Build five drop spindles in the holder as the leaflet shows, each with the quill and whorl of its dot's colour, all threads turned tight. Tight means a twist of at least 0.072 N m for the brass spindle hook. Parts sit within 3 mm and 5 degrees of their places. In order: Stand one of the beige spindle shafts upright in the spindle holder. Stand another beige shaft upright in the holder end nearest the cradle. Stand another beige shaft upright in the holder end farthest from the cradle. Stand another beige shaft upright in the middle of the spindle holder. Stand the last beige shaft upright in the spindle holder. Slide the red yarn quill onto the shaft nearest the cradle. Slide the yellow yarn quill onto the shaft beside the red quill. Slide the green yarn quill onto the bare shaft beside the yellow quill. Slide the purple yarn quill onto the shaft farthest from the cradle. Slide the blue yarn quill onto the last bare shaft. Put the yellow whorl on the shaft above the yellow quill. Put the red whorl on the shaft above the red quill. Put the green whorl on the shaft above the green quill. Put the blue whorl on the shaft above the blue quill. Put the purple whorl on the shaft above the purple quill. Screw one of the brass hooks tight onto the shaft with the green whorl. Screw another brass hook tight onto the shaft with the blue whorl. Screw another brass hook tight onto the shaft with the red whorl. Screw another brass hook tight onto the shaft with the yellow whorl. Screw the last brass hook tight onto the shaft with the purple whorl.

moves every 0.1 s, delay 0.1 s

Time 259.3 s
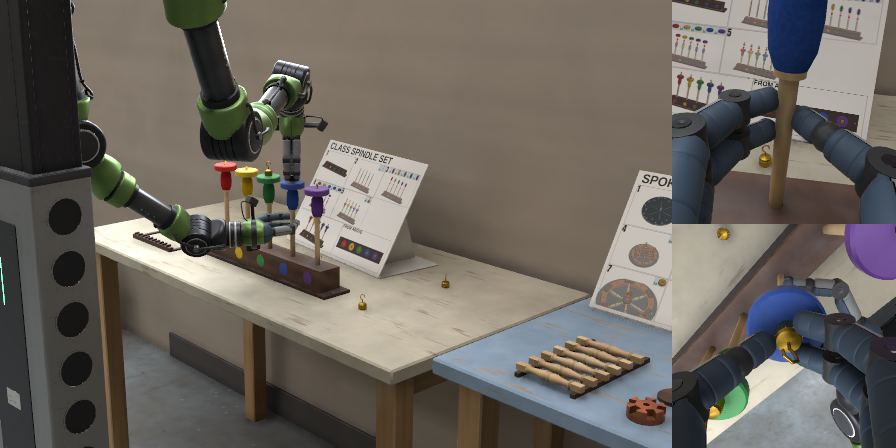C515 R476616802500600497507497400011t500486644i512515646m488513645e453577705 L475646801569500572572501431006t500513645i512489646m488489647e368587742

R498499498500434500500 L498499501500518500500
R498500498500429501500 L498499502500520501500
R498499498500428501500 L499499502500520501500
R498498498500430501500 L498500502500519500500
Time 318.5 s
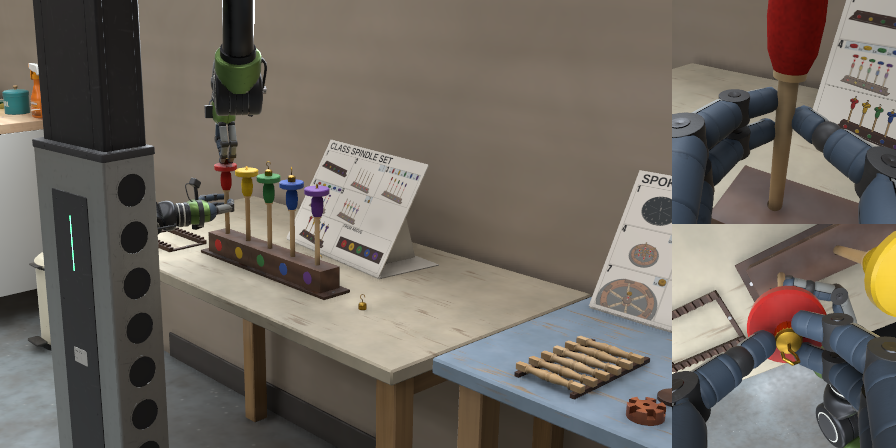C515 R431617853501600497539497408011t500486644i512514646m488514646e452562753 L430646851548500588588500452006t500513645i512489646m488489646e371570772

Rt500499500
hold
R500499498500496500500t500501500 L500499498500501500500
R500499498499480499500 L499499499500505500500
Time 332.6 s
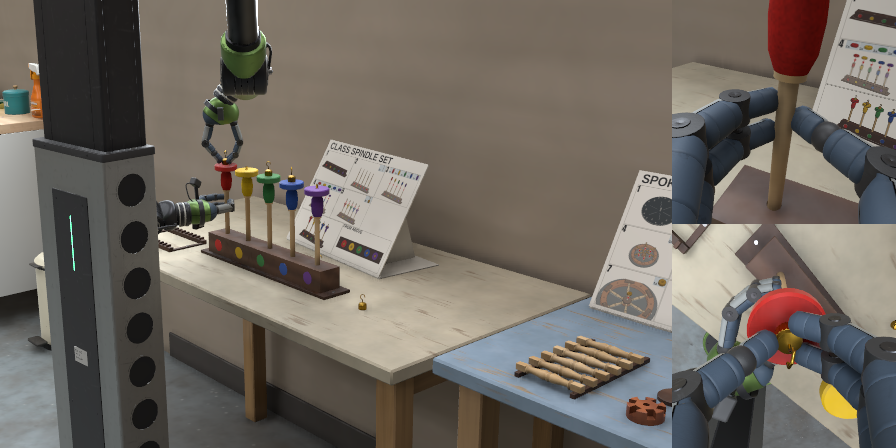C515 R431617852504600500600496502007t500488644i512512646m488513646e454553767 L431646850548501588588500452005t500512644i512489646m488490646e371570771

R500499500500552500500t500511496i500492497m500489496
R500499500500552500500t500509497i500493498m500490497 Lt500479489i500517492
R501499500501552500500i500494498m500491497
R501499499501551500500t500508497i500495498
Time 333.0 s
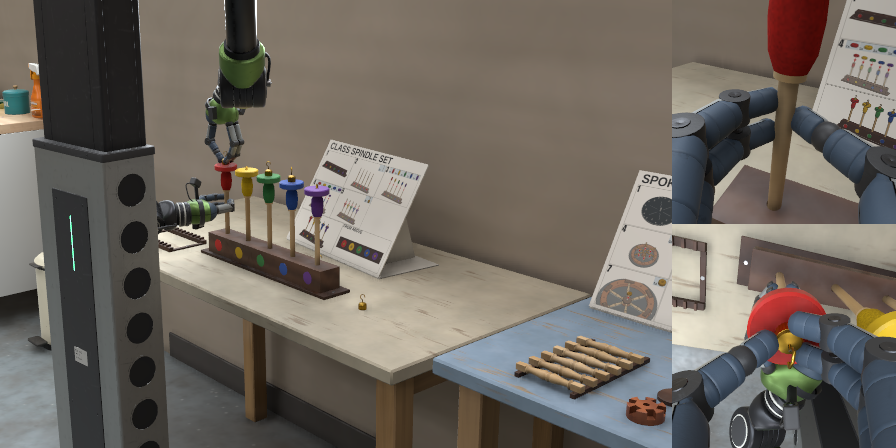C515 R431617852503600497582496443007t500488645i512511646m488513646e454559759 L431646850548501588588500452005t500512644i512489646m488489646e371570771

R501499499501545500500
R500499499501537500500t500509496m500490496
R500499499501523500500
hold
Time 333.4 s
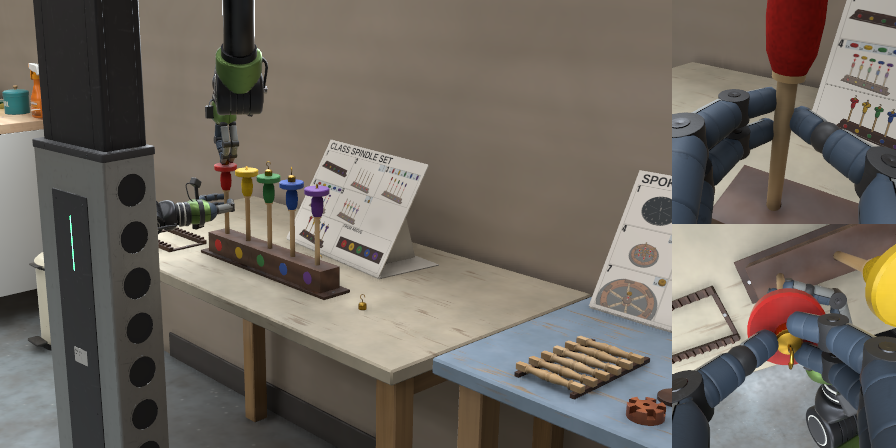C515 R431617852501600497543496410007t500488645i512511645m488513647e452562753 L431646851548501588588500452005t500511644i512489646m488489647e371570772

Lt500480491i500519491m500522488
R500499499500501500500t500508497 L499500498
hold
Rt500509496i500495498m500489495
Rt500508497i500496498m500491496
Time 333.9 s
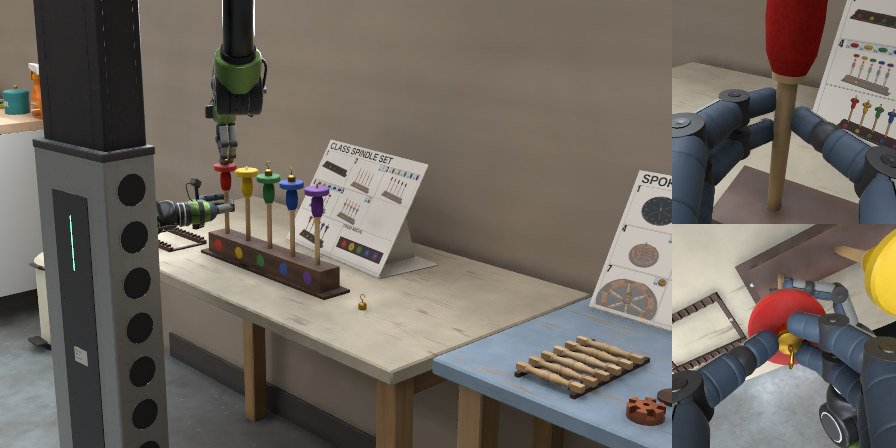C515 R431617853501600497538497407007t500488645i512511645m488513647e452562753 L431646851548500588588500452005t500511644i512489646m488489646e371570772

Rt500503499i500499500m500497499
Rt500499500i500501500m500501500
Rt500498500i500502500m500502500 Lt500481491i500517491m500520489
Rt500496500i500503500m500503500
Ri500503500
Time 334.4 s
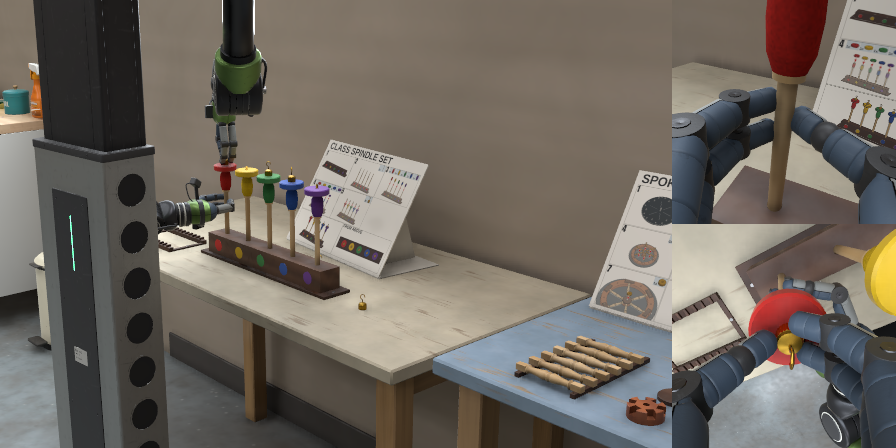C515 R431617853501600497538497407010t500487645i512512646m488516647e452562753 L431646851548500588588500452005t500512644i512489646m488489646e371570772

Ri500503500
Ri500501500 Lt500480490i500518491m500521489
R500500498500497500500
R500500497500479500500 Lt500478489i500519491m500522488
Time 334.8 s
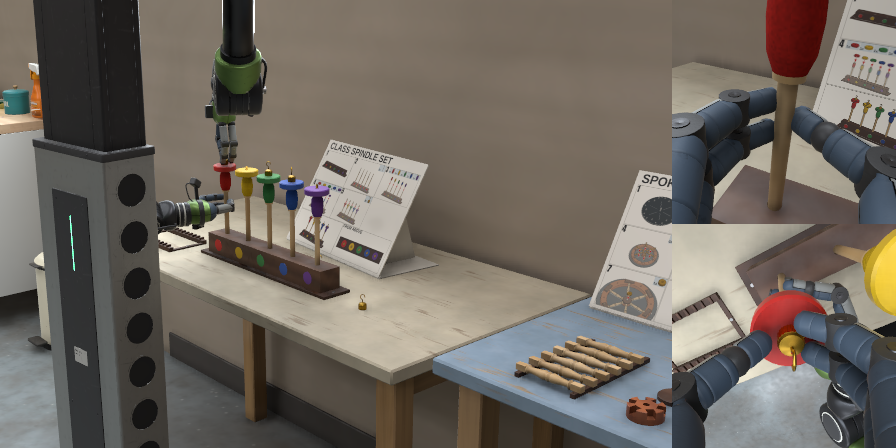C515 R431617853501600497538497407016t500484645i512515646m488518647e452562753 L430646851548500588588500452005t500512644i512489646m488490646e371570772

R500500497500461500500t500503501i500498501
R499499497500452500500i500497501
R499499498501456501500t500504501i500496501
Rt500502499i500499499m500497499
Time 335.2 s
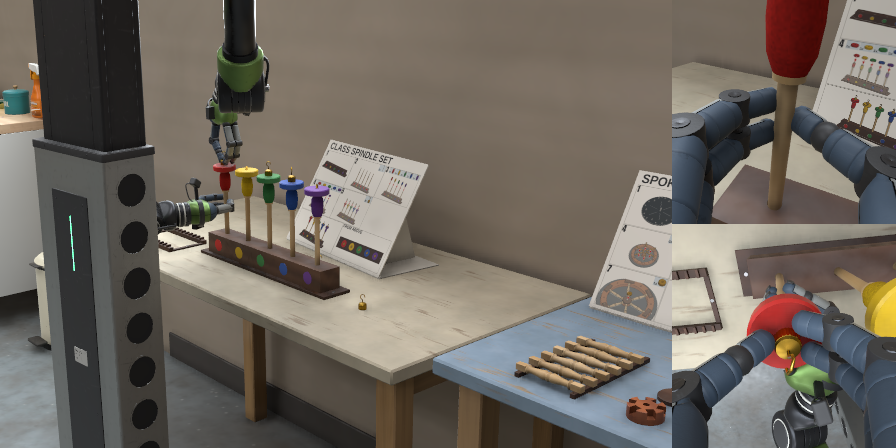C515 R431617852503600497572496431013t500486646i512513647m488518647e453561755 L430646850548500588588500452005t500511644i512489646m488490646e371570772

R500499499500494501500t500510495i500493497m500490497
R501499499500518500500t500518491i500488494m500484494
R501499499500536500500t500516492
R501499499500544500500t500515493m500484494
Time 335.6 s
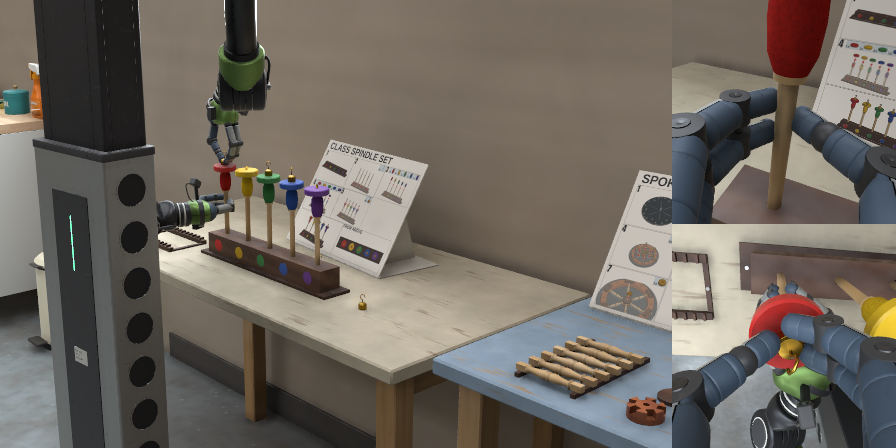C515 R431617852502600497575497434004t500490644i512505643m488517646e453560756 L431646850548500588588500452004t500512644i512490645m488490646e371570772

R500498499501542500500t500510495i500498499m500487495
R500499499501528500500t500502499i500501501m500495498
Rt500498501i500504502m500499500
R500499499500505500500t500496501i500505502m500501500
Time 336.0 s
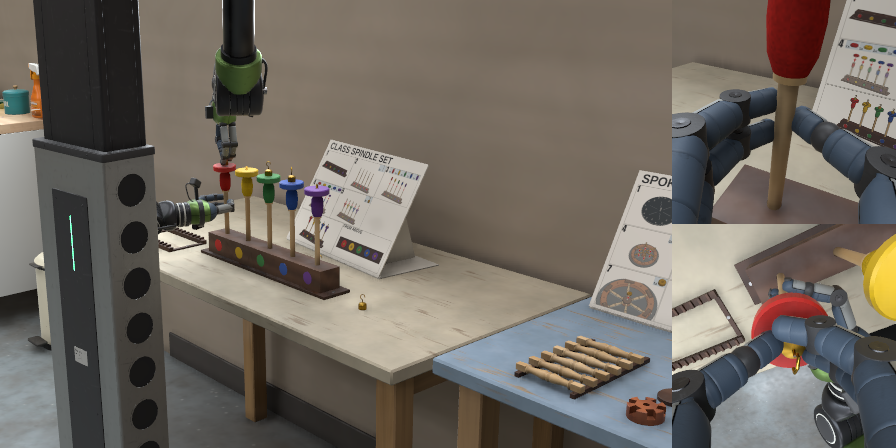C515 R431617852501600497539497408003t500490643i512502642m488519647e452562752 L430646850548500588588500452004t500511644i512490645m488490646e371570772

Rt500496501i500506501m500502500
Rt500497500m500502499
hold
Rt500498500i500503500
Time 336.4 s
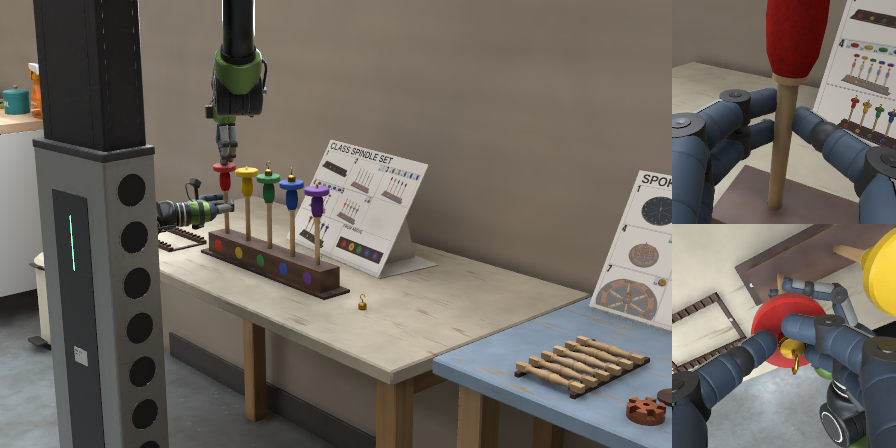C515 R431617852501600497537497407011t500486644i512508643m488521647e452562752 L430646851548500588588500452004t500512644i512490645m488490646e371570772

Rt500497500i500505501m500499500
Rt500496501i500507502m500497500
Ri500507503 Lt500483493i500514494m500517492
Lt500494498i500505498m500506498
R500499499m500498500 Lt500501500i500499500m500499500
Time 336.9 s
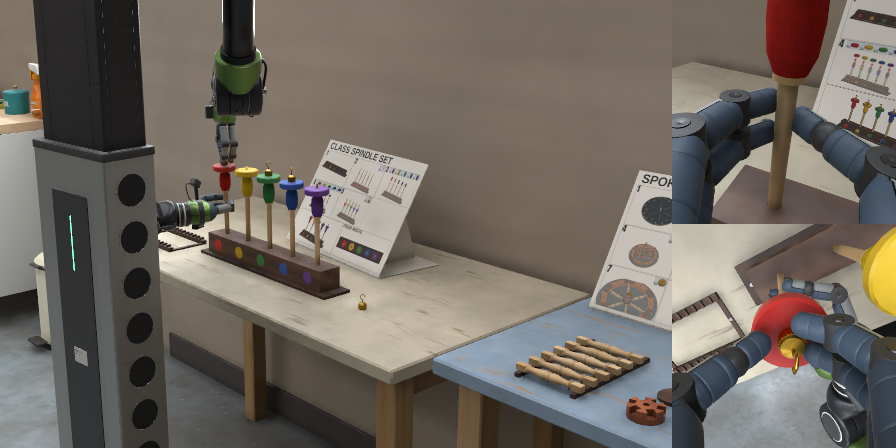C515 R431617852501600497537497407017t500483645i512514645m488520647e452562752 L430646851548500588588500452005t500512644i512490645m488490646e371570772

Lt500502500i500498500m500498500
Lt500503500i500497500m500497500
Lt500504500i500497500m500496500
Lt500508500i500491500m500491500
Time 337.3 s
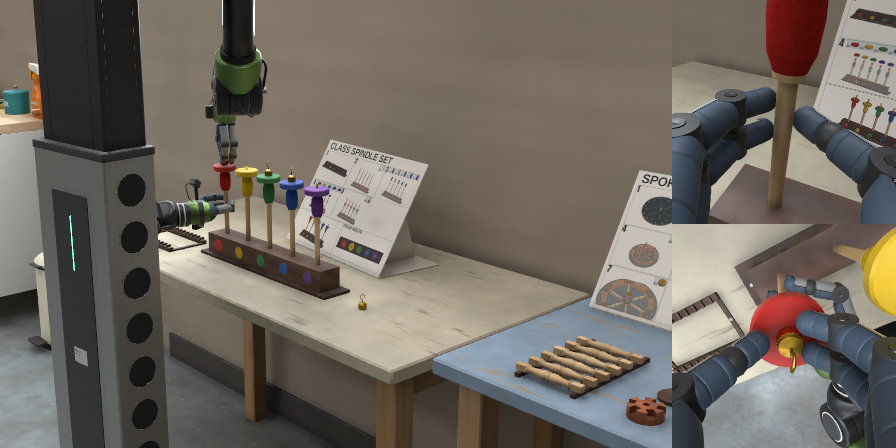C515 R431617852501600497537497407018t500482645i512516646m488518647e452562752 L430646850548501588588500452011t500515645i512487646m488487647e371570772

hold
Rt500499500i500501500 Lt500505501
hold
R500500499t500503500i500498500m500496500
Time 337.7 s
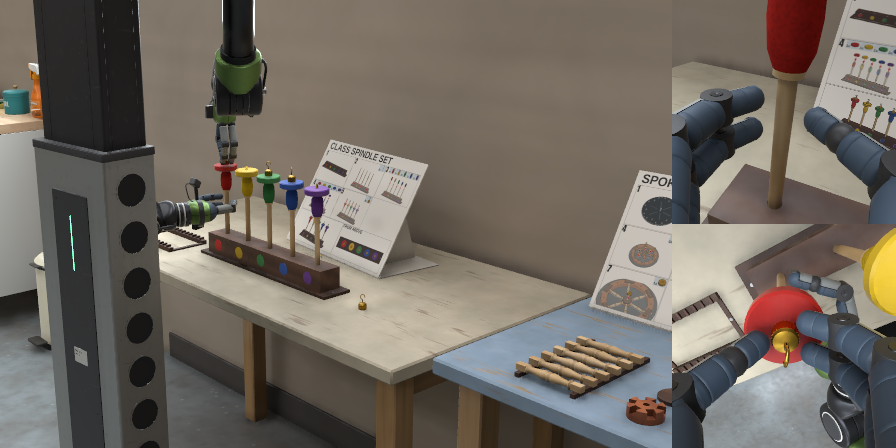C515 R431617852501600497537497407019t500482645i512517646m488518647e452562752 L430646850548501588588500452026t500522645i512479646m488479647e371570772

Rt500505499i500496499m500495499
Rt500502500i500498500m500497500
R500499499t500506498i500495498m500494498
Rt500511495i500491497m500490496
Rt500508497i500493498m500493498
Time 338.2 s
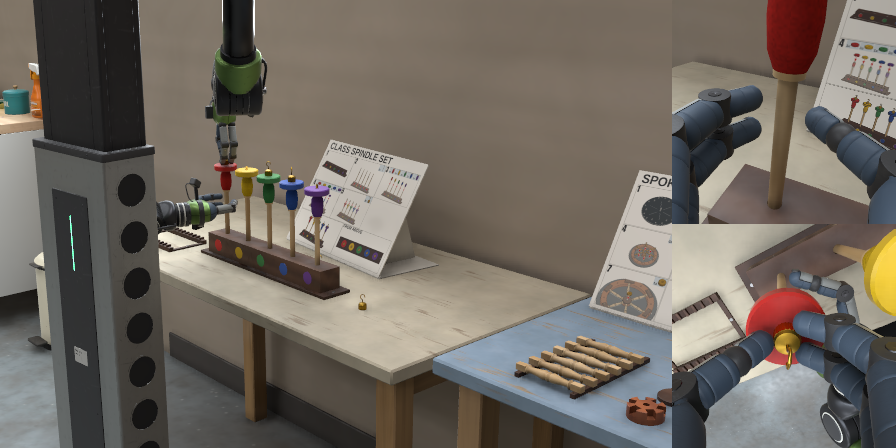C515 R431617852501600497537497407012t500485645i512514646m488514646e452562752 L430646850548501588588500452027t500523646i512478646m488478647e371570772

Ri500495499m500494498
Rt500505498i500497499
Rt500505499
Rt500504499i500497499m500495498
Rt500503499i500498499
Rt500503499i500498500m500496499
Ri500499500m500497499
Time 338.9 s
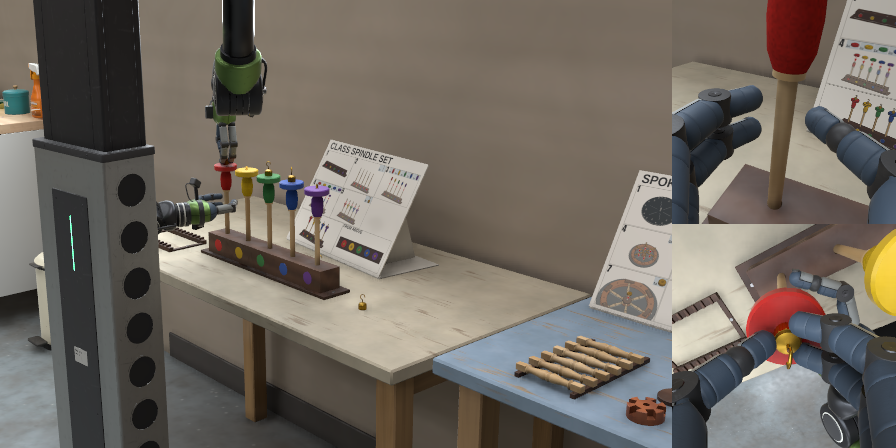C515 R431617852501600497537497407009t500486644i512512645m488513646e452562752 L430646850548501588588500452027t500523646i512478646m488478647e371570772

Rt500502499
Rm500498499
Rt500501500i500499500
hold
Rt500502500
L500499497
Rm500498500 L496499491
R501499499t500501500m500499500 L491499483
Ri500499500 L489499480
Rt500499500i500501500m500501500 L491499482
